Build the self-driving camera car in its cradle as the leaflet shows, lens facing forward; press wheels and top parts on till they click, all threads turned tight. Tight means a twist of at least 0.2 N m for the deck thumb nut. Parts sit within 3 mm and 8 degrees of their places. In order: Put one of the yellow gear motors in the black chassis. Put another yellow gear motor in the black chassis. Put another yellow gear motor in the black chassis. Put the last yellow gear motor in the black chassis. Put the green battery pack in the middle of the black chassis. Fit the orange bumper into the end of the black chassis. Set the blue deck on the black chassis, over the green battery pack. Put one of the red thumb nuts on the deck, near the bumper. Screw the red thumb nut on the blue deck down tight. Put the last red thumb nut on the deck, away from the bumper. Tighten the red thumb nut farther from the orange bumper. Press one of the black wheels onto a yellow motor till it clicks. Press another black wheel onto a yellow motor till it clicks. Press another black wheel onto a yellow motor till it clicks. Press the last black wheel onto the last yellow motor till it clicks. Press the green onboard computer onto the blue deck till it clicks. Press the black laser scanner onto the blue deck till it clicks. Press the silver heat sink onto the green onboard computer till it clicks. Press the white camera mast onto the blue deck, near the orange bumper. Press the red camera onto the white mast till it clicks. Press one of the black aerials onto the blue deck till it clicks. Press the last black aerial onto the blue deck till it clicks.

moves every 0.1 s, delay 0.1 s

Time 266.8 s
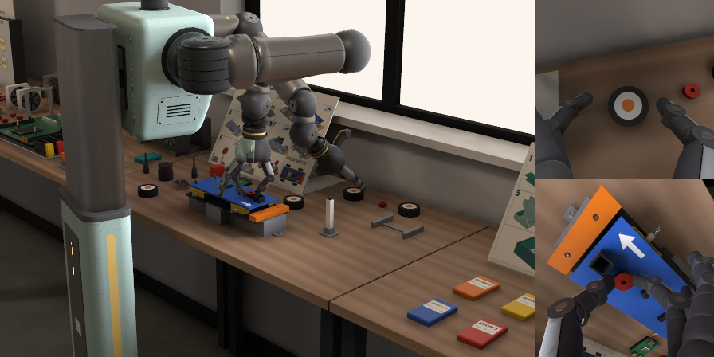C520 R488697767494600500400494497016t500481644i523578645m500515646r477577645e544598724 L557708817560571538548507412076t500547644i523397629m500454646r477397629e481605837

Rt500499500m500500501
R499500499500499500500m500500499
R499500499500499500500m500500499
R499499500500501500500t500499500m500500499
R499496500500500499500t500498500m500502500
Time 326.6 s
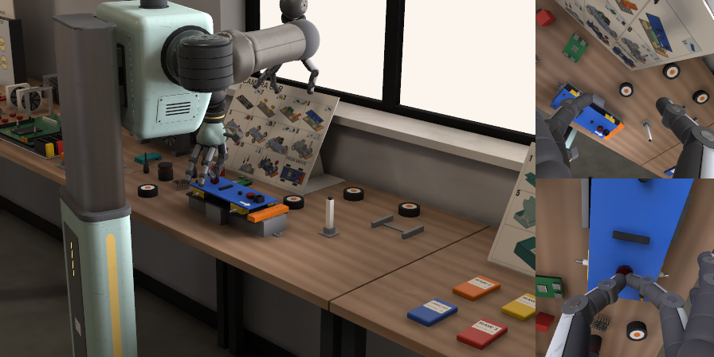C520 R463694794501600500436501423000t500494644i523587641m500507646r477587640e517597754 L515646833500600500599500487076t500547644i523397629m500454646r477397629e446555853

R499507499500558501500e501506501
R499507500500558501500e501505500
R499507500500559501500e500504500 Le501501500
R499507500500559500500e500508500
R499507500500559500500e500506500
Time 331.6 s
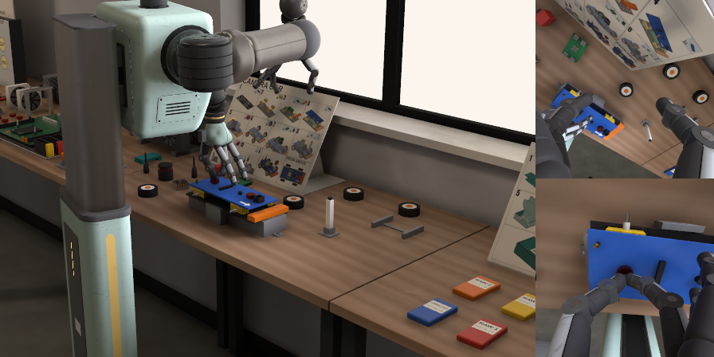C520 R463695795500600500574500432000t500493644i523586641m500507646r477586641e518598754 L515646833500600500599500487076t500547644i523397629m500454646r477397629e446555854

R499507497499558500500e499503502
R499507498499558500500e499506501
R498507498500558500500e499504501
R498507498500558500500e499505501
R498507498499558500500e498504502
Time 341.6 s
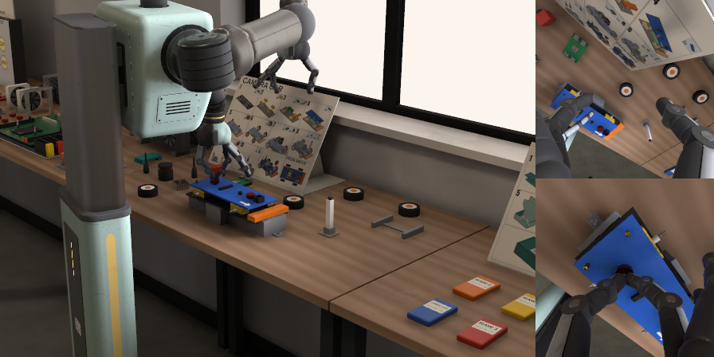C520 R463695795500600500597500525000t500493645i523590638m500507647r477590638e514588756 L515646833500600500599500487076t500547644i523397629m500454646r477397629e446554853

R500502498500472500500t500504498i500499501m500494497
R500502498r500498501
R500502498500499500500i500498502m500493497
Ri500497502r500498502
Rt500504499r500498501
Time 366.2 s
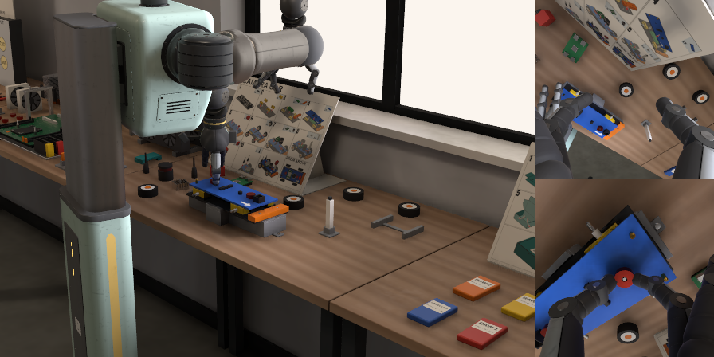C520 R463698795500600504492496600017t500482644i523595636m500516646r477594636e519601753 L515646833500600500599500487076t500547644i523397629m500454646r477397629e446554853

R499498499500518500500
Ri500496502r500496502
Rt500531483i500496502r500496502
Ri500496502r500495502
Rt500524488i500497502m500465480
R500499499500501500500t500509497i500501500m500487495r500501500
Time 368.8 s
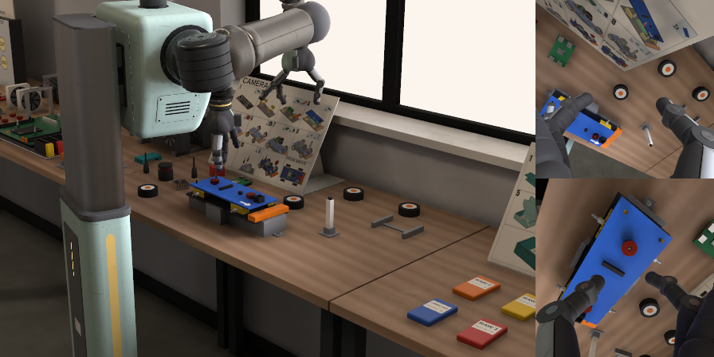C520 R470684790501600504512496599052t500465645i523603629m500534647r477602630e523586749 L521654827505600504598495479076t500547644i523397629m500454646r477397629e451557852

R542498468499486500500t500489500m500510500 L526538470507512493500
R541499469499486500500 L526537471507511492500
R539500469499487500500 L525537471507511492500
R539500469500487499500 L524537471507511493500
R540500469500486499500e522492455 L525538472508512493500
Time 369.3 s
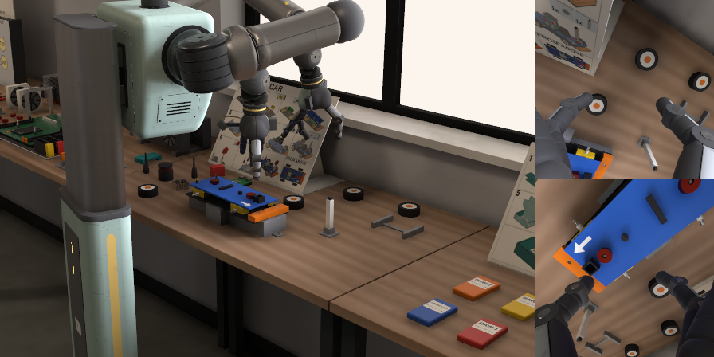C520 R493684773500600503486497599074t500453645i523602629m500545647r477602630e540582728 L536676811520597513589488457076t500547644i523397629m500454646r477397629e470567843

R541499469499486500500e519491453 L527536476511514492500
R541499469499487500500e516494453 L530532483514517490500
R540500469499487499500e513496453 L528524494516519489500e521524478
R540500470499486499500e509496454 L524514505518519490500e511526493
R540499471499486500500e508502452 L520508515520518490500e504529502
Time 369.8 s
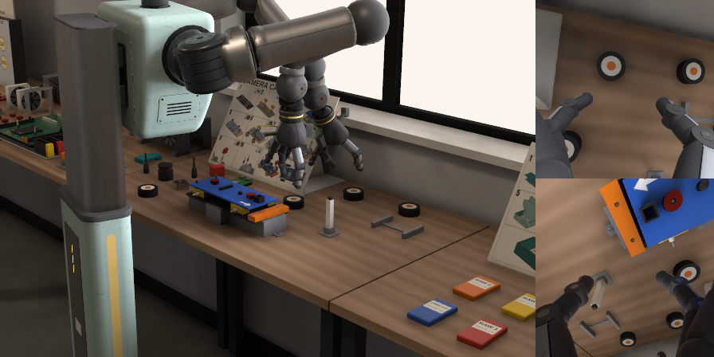C520 R516684756500600502460498592075t500453645i523602629m500545647r477602630e550578703 L552693803541588526570489429076t500547644i523397629m500454646r477397629e485579828

R539499471499487500500 L517505521521517491500e501525505
R540500470499486499500 L509513524519515493500e496529512
R540499470500486499500 L498525525513510495500e488539523
R536499473499488499500 L491531522507505497500e485540523
R529499479499490499500 L493528514503502498500e490531513
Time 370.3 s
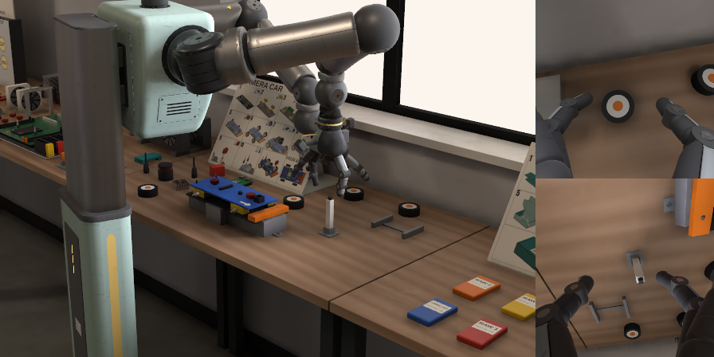C520 R539684740500600501438499579075t500453645i523602629m500545647r477602630e552578677 L557702814558572538549506413076t500547644i523397629m500454646r477397629e484595833

R518499487500493500500 L496519505
R508500493500497500500 L497509501
hold
hold
hold
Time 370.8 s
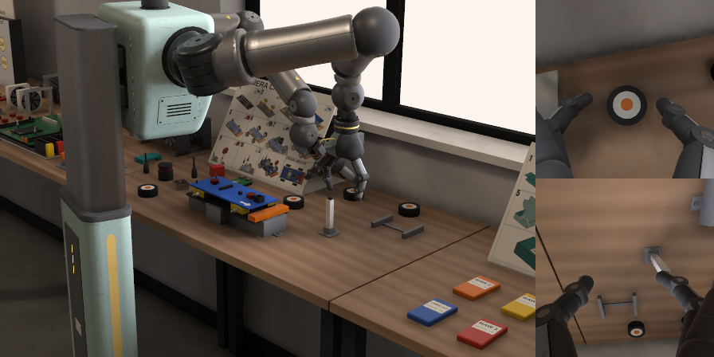C520 R546684735500600501432499573075t500453645i523602629m500545647r477602630e551578669 L556708816560571538548507412076t500547644i523397629m500454646r477397629e482604836

hold
hold
R498498501 L498499501
hold
R498499501
R498499501
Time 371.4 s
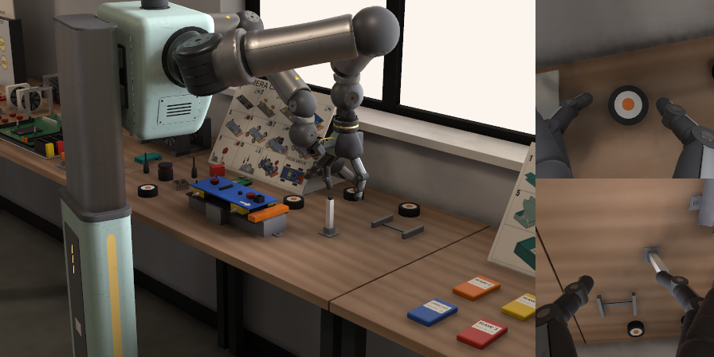C520 R546684735500600501432499573075t500453645i523602629m500545647r477602630e551578669 L556708816560571538548507412076t500547644i523397629m500454646r477397629e482604836

hold
L499500500t500498500m500502500
L501505499t500494500m500505500
L502511498m500505500
L501515499t500495500m500505500e500515496
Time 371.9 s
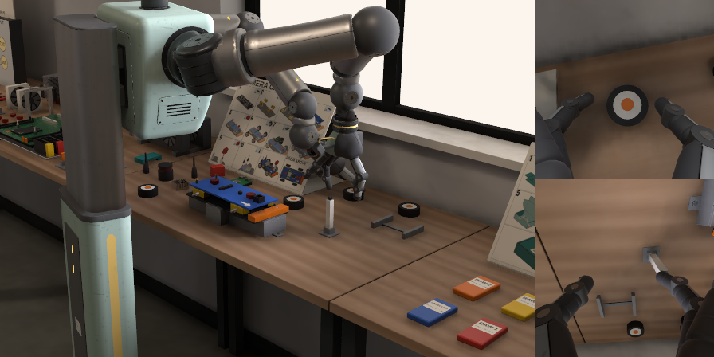C520 R546684735500600501432499573075t500453645i523602629m500545647r477602630e551578669 L557710816560571538548507412070t500545644i523397629m500457646r477397629e482604836

L500515500t500495500m500505500e495521501
L499512500t500495500m500505500
L498508500t500495500m500505500
Lt500495500m500505500
L499500500t500496500m500505500
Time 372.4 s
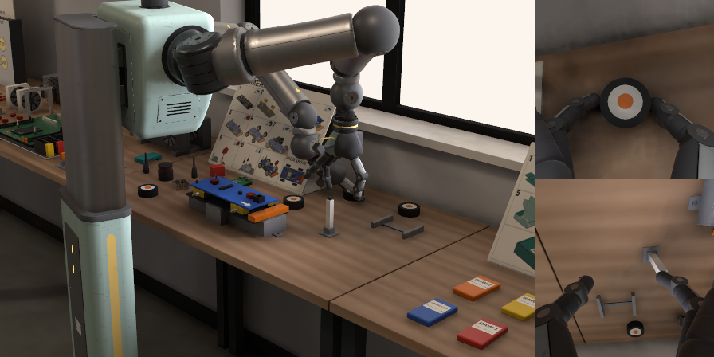C520 R546684735500600501432499573075t500453645i523602629m500545647r477602630e552578670 L557717816560571538548507412057t500538644i523397629m500464646r477397629e481611835

Lt500496500m500505500
Lt500498500i500501501m500504500r500501501
L499498500t500495500i500505504m500508499r500505504
L499487500t500484497i500506505m500523494r500506505
L500472498t500472492i500506505m500540485r500506505
L504458494t500465487i500506505m500548476r500506505
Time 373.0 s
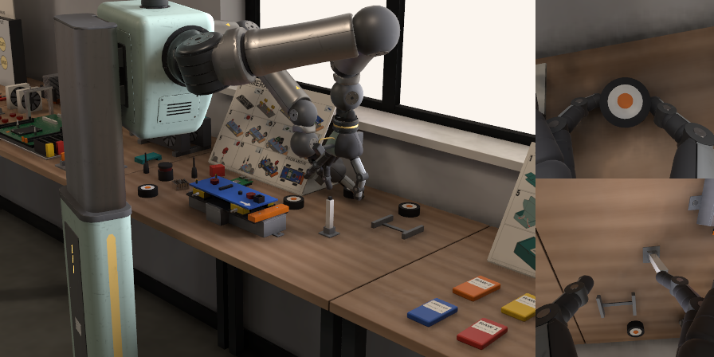C520 R546684735500600501432499573075t500453645i523602629m500545647r477602630e552578670 L557713816560571538548507412051t500535645i523402633m500467646r477402633e481610836

L506452488498499502500i500506505r500506505
L499460482492499509500t500464487i500507505m500550475r500507505
L488472477486499516500t500465487i500506504r500506504
L481484476482499520500
L478493477481499521500i500504502r500504502
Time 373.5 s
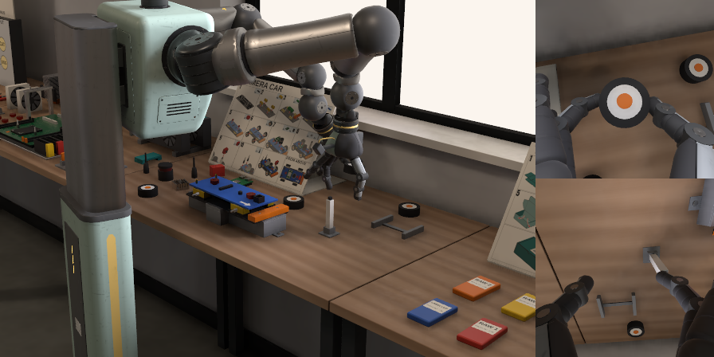C520 R546684735500600501432499573075t500453645i523602629m500545647r477602630e552578670 L556694807547584527548501412049t500534644i523411640m500467646r477411640e480599838

L474498480481499522500i500504502r500504502
L471500483480499522500i500505502r500505502
L465501488480499522500i500505503r500505503
L458503494481500522500i500505503r500505503e492502511
L452505502483499520500e488498516
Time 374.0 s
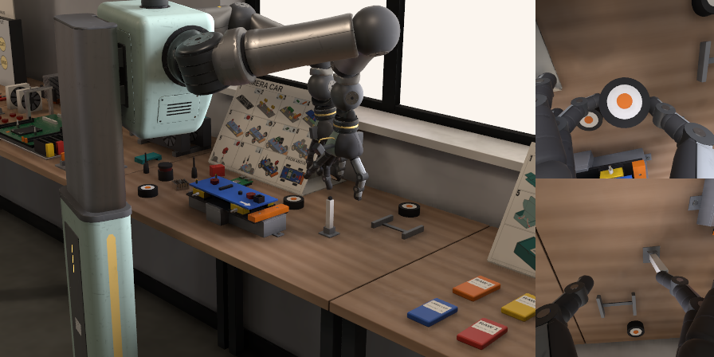C520 R546684735500600501432499573075t500453645i523602629m500545647r477602630e552578670 L539694797509599494551490415049t500534644i523418643m500467646r477418643e477599842

L450506509485499518500
L448507514486499516500
L447507516487500515500e476506521
L447507517488500515500e479499517
L448507516488500515500e482503515
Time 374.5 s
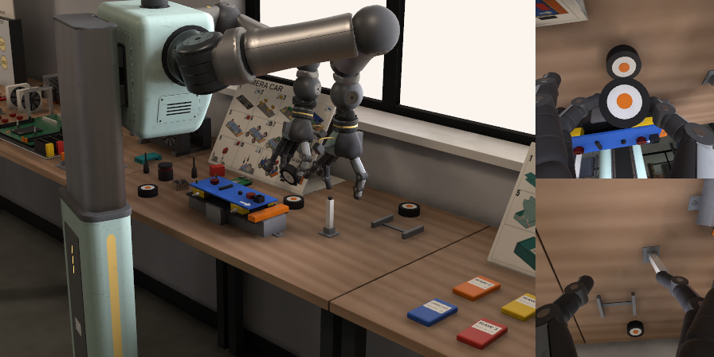C520 R546684736500600501432499573075t500453645i523602629m500545647r477602630e552578670 L512697802480593469556485419049t500534644i523421645m500467646r477421645e466600853

L448508516488499515500e481508514
L450508515489499515500e486504509
L453509515490500514500e491502505
L459509513491500512500e495507504
L471513508494500508500e497509500
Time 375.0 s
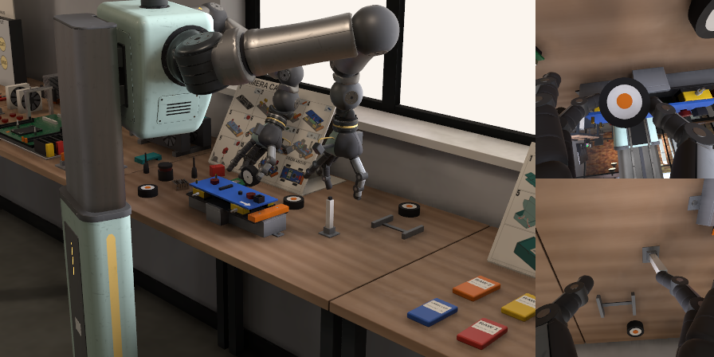C520 R546684736500600501432499573075t500453645i523602629m500545647r477602630e552578670 L485701810458576451561484423049t500534644i523421645m500467646r477421645e456602860

L484516504497500504500e503512498
L493511501498501502500e505508495
hold
hold
L499500500501500500500
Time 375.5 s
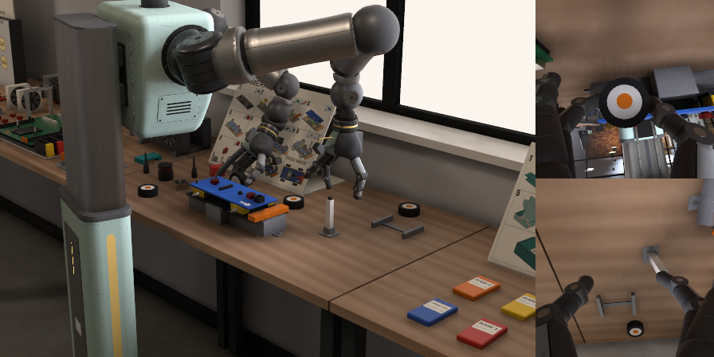C520 R546684736500600501432499573075t500453645i523602629m500545647r477602630e552578670 L478706812453571447562484423049t500534644i523421645m500467646r477421645e455605860

L499499499e500503500
L497498497500499501500
L495498494499499501500
L495498493
L493499492
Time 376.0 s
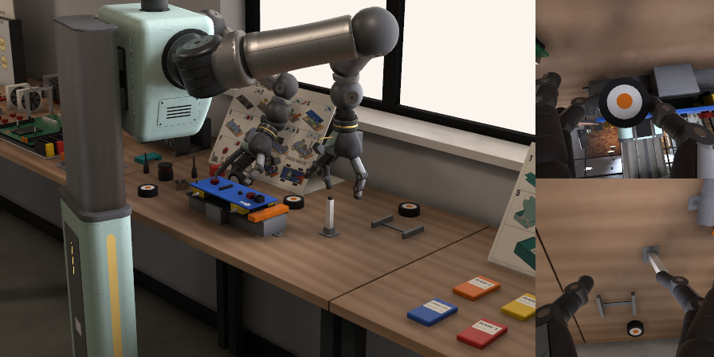C520 R546684736500600501432499573075t500453645i523602629m500545647r477602630e551578669 L477706810453570447563484424049t500534644i523421645m500467646r477421645e454606861

L495499495
L497500498499500500500
hold
hold
hold
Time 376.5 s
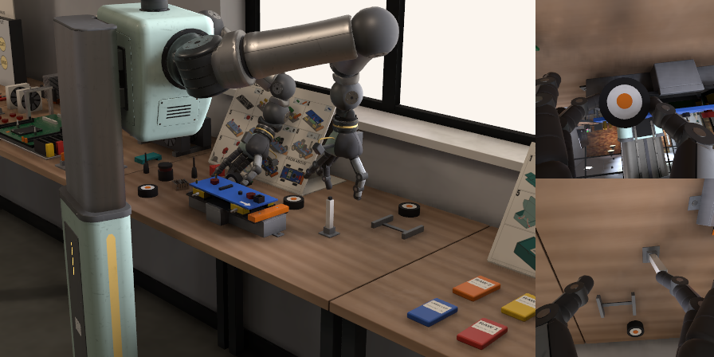C520 R546684735500600501432499573075t500453645i523602629m500545647r477602630e551579669 L476706809453570446563484424049t500534644i523421645m500467646r477421645e453607862

hold
L499499499
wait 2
L497499496
L494499494
L492500493
L491500492
L489500490500500501500
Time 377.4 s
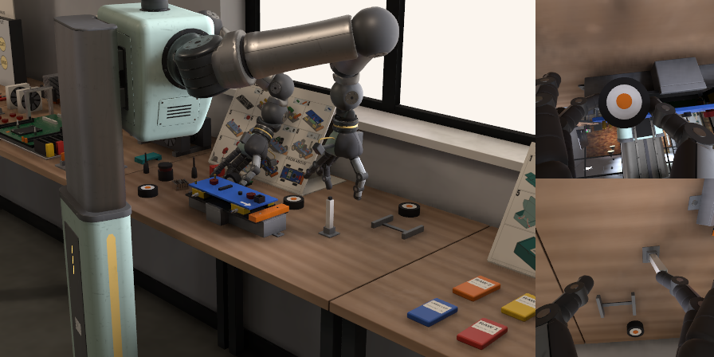C520 R546684736500600501432499573075t500453645i523602629m500545647r477602630e551579669 L475706808453570446563484424049t500534644i523421645m500467646r477421645e451607862

L487500488
L488500487
hold
L493500493
L498500497
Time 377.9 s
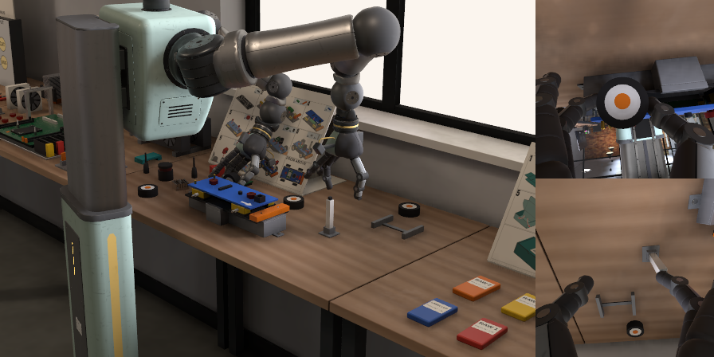C520 R546684736500600500432499573075t500453645i523602629m500545647r477602630e551578669 L474706807454571446563484424049t500532643i523421645m500465646r477421645e450607863

L502500501
L505500503
L505500503
hold
hold
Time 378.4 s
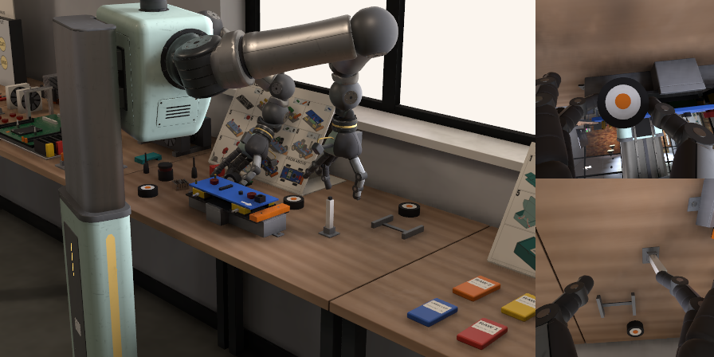C520 R545684735500600501432499573075t500453645i523602629m500545647r477602630e551579669 L475706808452569446563484424049t500532643i523421645m500466646r477421645e453607862

hold
L500499501500500499500t500474492i500499499m500541484r500499499
Lt500491498i500500499m500515497r500500499
L500499500t500501500i500500501m500500501r500500501
Li500500501r500500501
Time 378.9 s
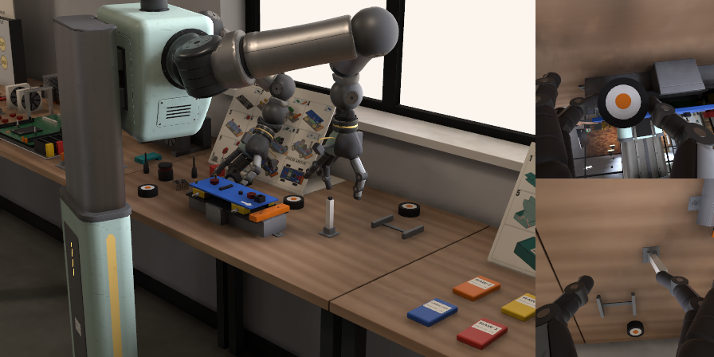C520 R546684735500600501432499573075t500453645i523602629m500545647r477602630e551579669 L475706808453569446563484424050t500533644i523421645m500466646r477421645e453607862

L499499500m500500499
L498498499t500501500i500499499m500500499r500499499
L498492499500501500500t500502500i500499499m500498500r500499499
L499484499t500508500i500488493m500494500r500488493
L499480499t500512501i500484490m500490500r500484490
